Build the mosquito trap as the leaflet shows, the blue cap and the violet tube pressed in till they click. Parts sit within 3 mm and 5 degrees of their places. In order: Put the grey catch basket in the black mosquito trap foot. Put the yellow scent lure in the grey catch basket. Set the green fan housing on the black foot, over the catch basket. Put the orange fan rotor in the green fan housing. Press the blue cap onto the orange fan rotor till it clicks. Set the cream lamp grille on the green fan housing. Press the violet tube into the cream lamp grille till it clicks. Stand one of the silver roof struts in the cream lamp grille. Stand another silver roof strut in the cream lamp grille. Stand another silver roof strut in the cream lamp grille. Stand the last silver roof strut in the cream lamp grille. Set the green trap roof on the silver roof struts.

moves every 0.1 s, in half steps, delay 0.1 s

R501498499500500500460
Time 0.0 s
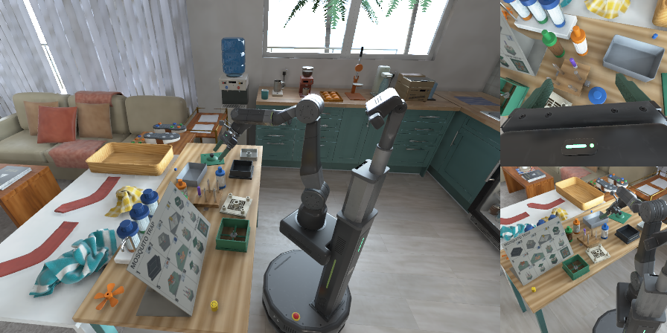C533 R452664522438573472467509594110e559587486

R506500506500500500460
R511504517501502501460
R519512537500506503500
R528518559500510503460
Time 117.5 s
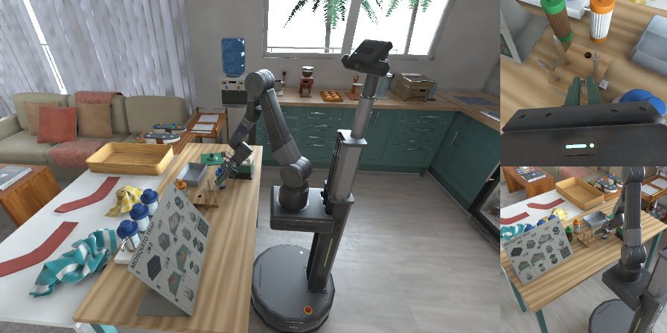C533 R451699505434569470458500591011e507566509

hold
R501500499500500500497
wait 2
R501486499
R500472497
R500458497
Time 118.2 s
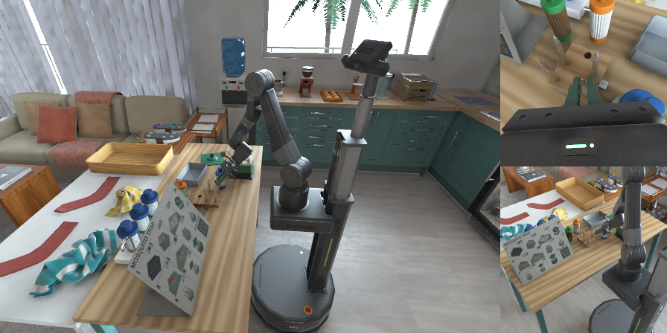C533 R451698505434569470458500591011e508566508

R501448499
R501430499
R501414499
R501404501
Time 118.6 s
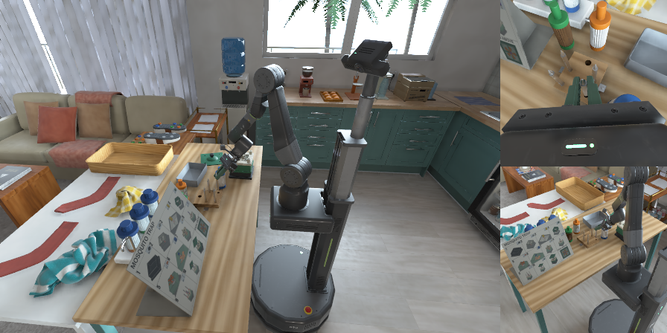C533 R451686505435569469458500591011e519559499

R503400509500504500500
R511406531500512500500
R517422558500520500500
R521448583500528500500
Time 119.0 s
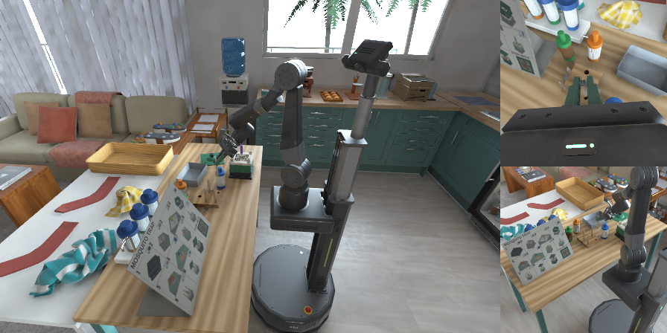C533 R452665509433569472462500592011e538553485

R524474598500532500500
R528490605500534500500
R528498608501536501500
R528498608501536501500
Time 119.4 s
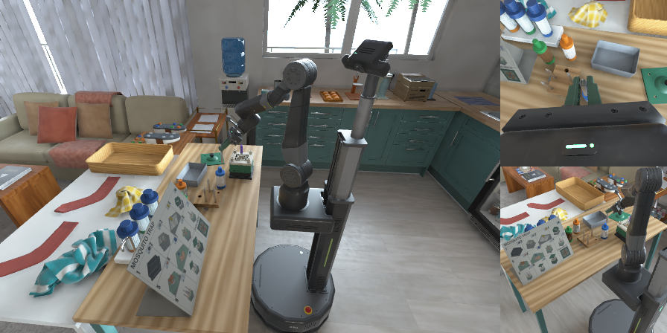C533 R458657529429569488484501599011e544552484

R531500608500534500500
R531500608501532499500
R530500607501532499500
R530500604500532500500
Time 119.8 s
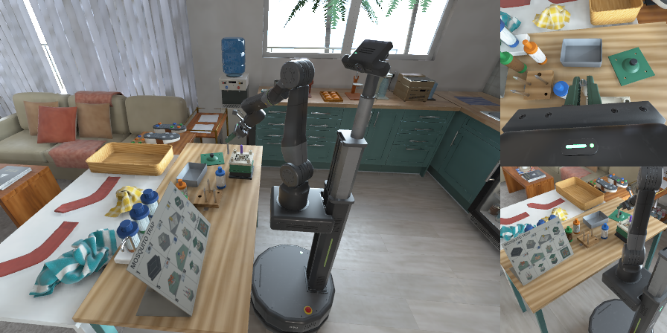C533 R464657553428569507509500600011e542553489

R530502601500530500500
R525512581503524500500
R516522557503516500500
R508528528500508500500
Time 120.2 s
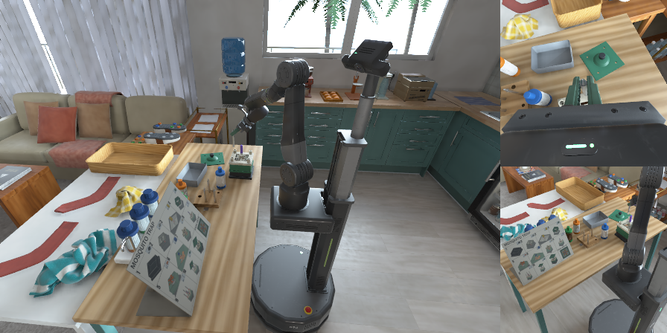C533 R471658575431569522530500595011e539554497

R503528509500504500500
R501518499
hold
hold
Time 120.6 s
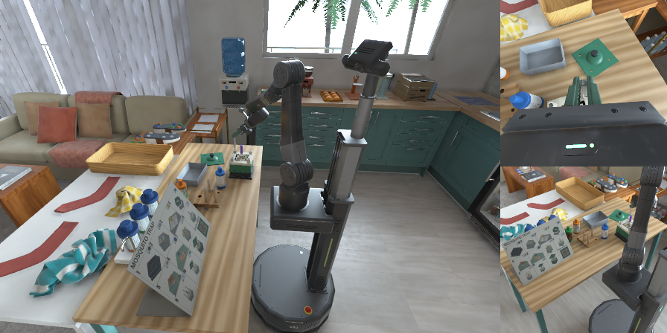C533 R472663579432569525534500594011e537556503

hold
R500508497
R500516497
R499516499
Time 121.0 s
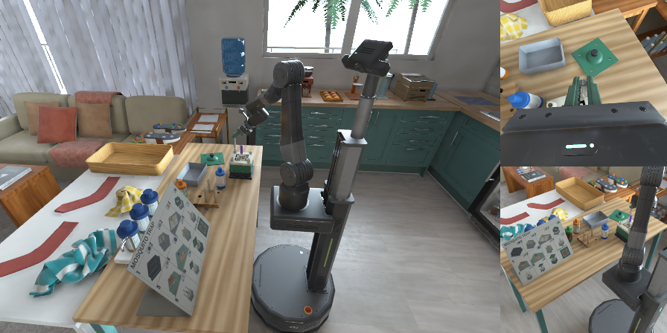C533 R472664579432569525534500594011e536556503

R500514497
hold
hold
hold
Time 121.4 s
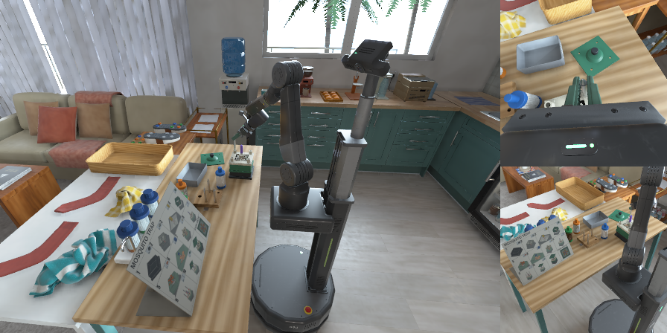C533 R472667579432569525534500594011e535557505

R499508499
R499516499
R501518499
R500516497500500500513
hold
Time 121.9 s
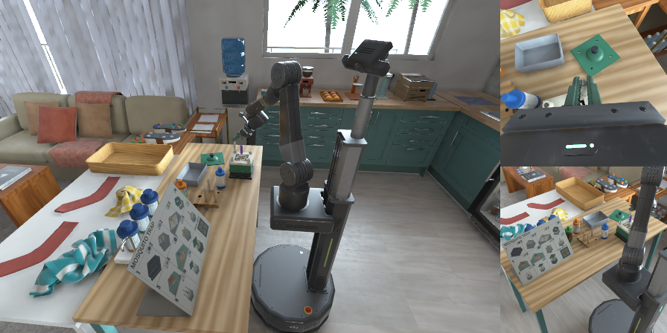C533 R472670579432569525534500594011e534557507

hold
hold
hold
R501500499
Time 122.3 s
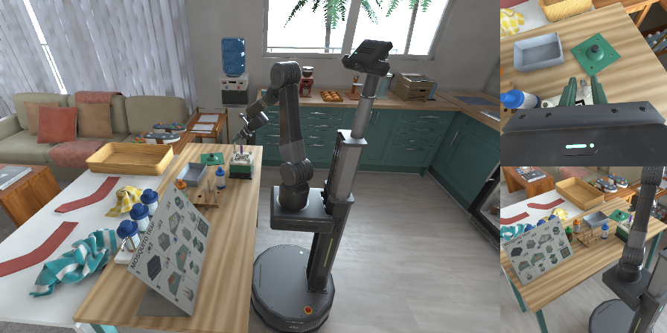C533 R471671579432569525534500594024e534558508

hold
hold
hold
hold
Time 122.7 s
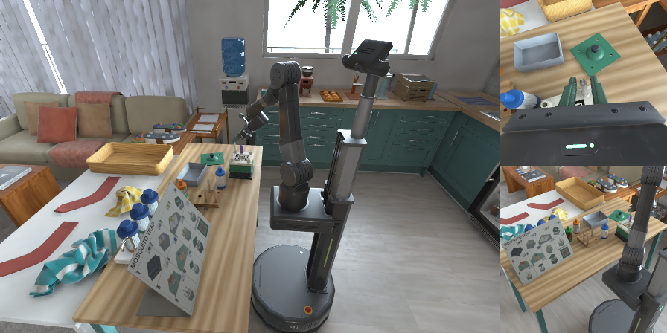C533 R472671579432569525534500594024e534558508

R499496499
R500486497
R500474497
R500450497
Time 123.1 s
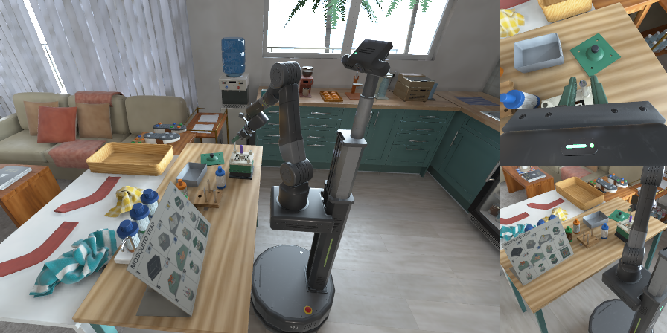C533 R471670579432569524534501594024e534558508

R500432494500500500504
R499438482500496500500
R494454467500492500500
R486482444500484500500
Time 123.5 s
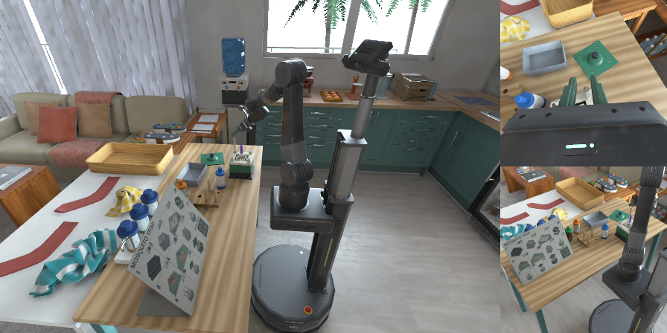C533 R471658577432569524533500594024e538555498

R482506420500478500500
R478520407500476500500
R477524400500474500500
R477526398500474500500
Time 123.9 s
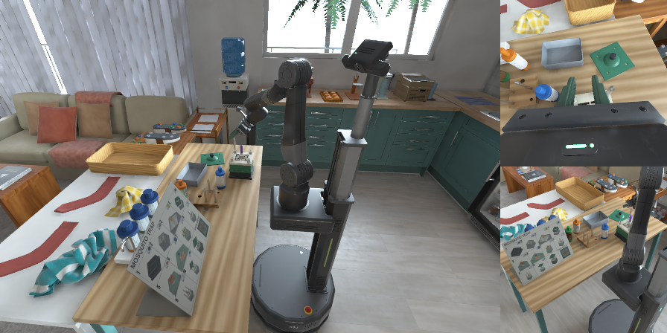C533 R468658562429569514519500598028e541553492

R479526399500472500500
R477526400500472500500
R477526400499472501500
R480526400499470501500
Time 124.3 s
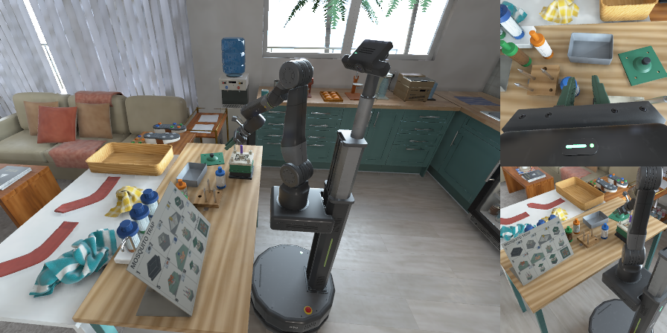C533 R462664540428569499499500600028e541553488

R480526400500468500500
R479526399500468500500
R480526398500468500500
R480524400497466500500
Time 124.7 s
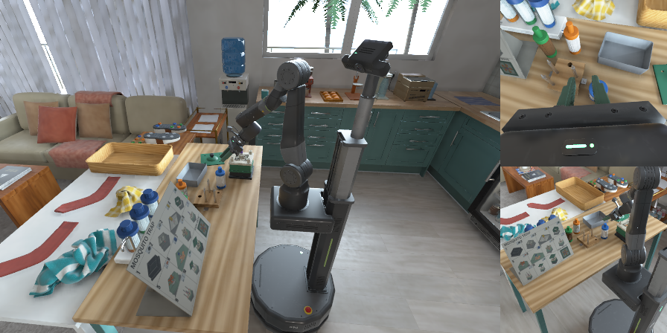C533 R458670517430569483475500597028e538553488

R481524402497466500500
R481526405500468500500
R484528413500472500500
R489538439500480500500
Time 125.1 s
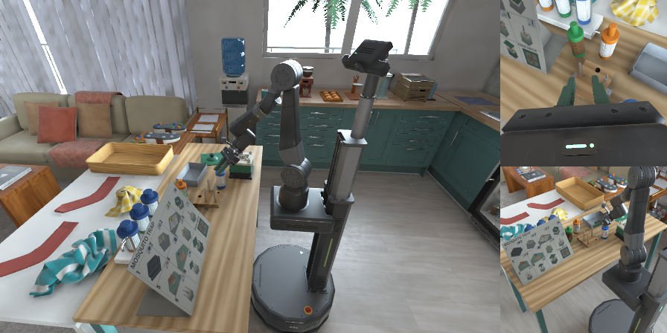C533 R453675496437569466452500588028e531554488

R494548464499488501500
R498542486499494501500
R500530497
R503514500
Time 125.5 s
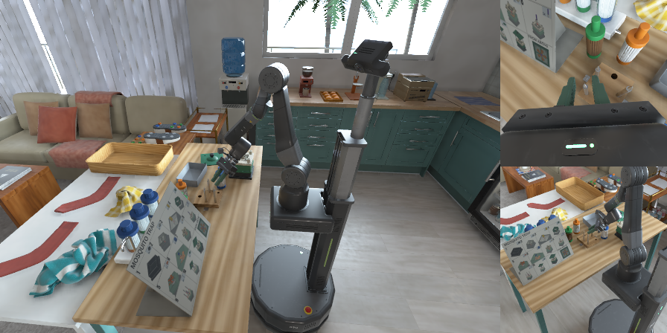C533 R451685486440569459443500582028e519557491

hold
hold
R500500500
R500502500
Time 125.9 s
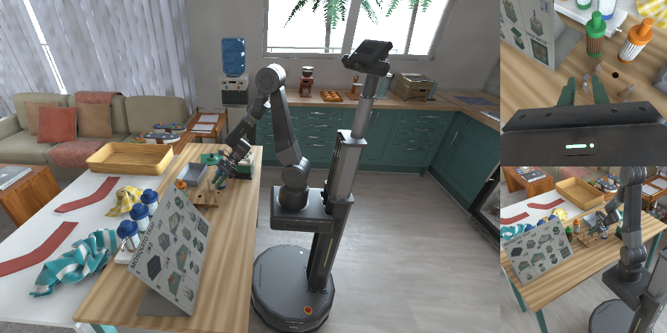C533 R452686486440569459443500582028e517558493

R497512497
R494524494
R490538493
R489548494
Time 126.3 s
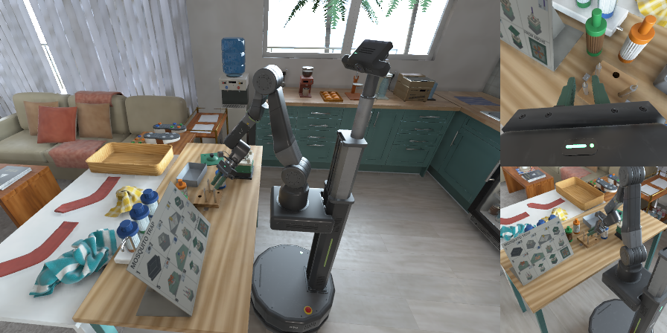C533 R451689486440569459443500582028e514560494

R494544497
R499530499
R503514497
hold
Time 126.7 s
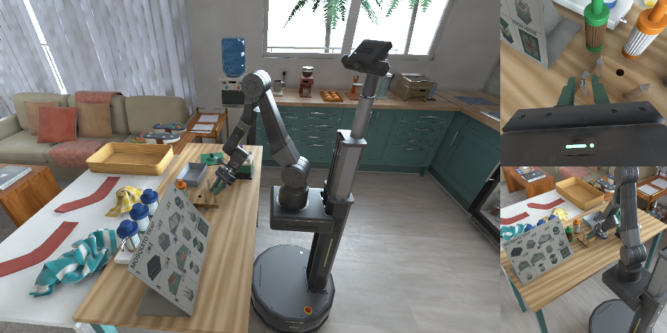C533 R449699485440569459443500582028e503566500

hold
R501498499501500499495
hold
hold
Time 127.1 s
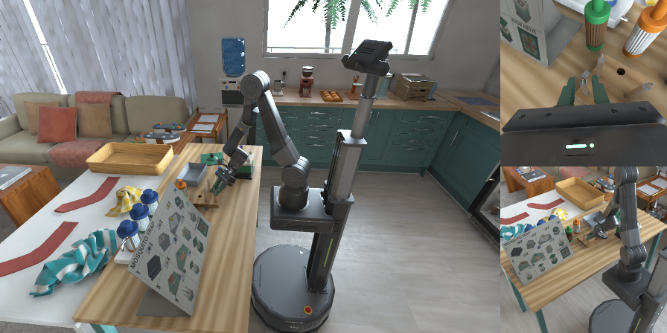C533 R449699485441569459443500582028e502566500

R501500501
R501500501499500501495
hold
R501498499500500500495
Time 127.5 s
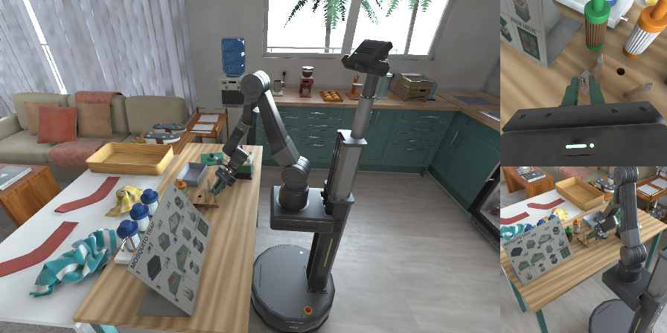C533 R449699485440569459443500582018e502566500

hold
R501500499500500500496
R501500499
R501500499500500500497
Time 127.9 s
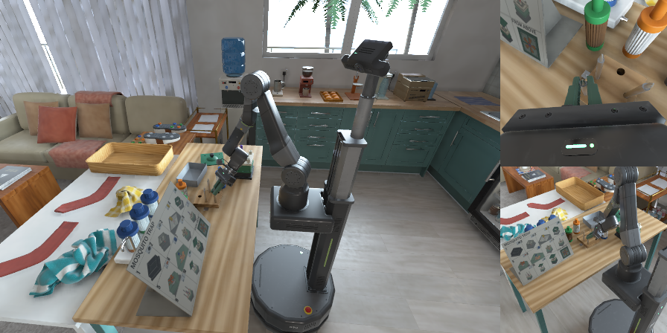C533 R449699485440569459443500582011e502566500

hold
R501500499500500500497
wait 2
R501486499
R501472499
R501458499
